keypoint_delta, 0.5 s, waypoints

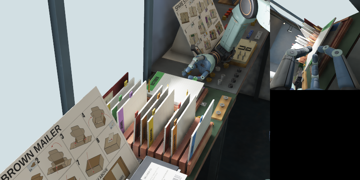R 225 832 1357, -74 5 -68, 2 100 6, 18, tips 0 -17 146, 15 9 146, -14 9 146. Base. Camera 894, 0 56 83, 100 0 0

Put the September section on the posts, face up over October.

R491446515522513477517520490t500500500i500501500m500500500
